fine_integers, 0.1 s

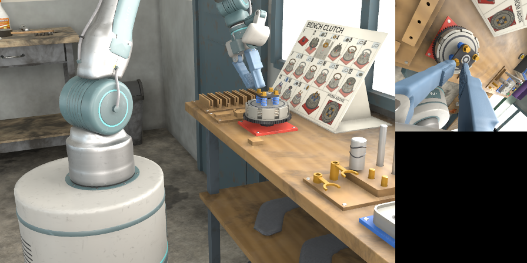R 526 63 119, 7 -43 -90, 16 -89 43, 13. Base. Camera -291 -1059 437, 46 83 -31, 87 -49 -3
52570,6267,11933,26818,2433,419,1338,0,0,0

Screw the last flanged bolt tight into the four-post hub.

52020,6405,14410,27229,2395,385,4894,0,1,-1
